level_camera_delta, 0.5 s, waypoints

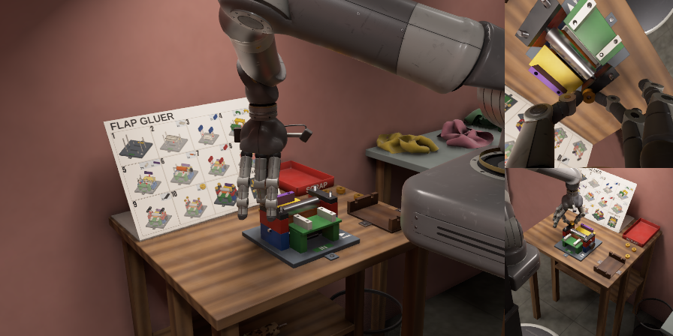R 12 426 1087, 0 100 0, -22 0 -97, 19, tips 0 -22 175, 30 95 176, 0 20 178, -30 95 176. Base. Camera 547, -1 32 95, 100 4 0

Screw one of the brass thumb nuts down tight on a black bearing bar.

R501499500501426500509t500495500i500500500m500504500r500500500 B500500500
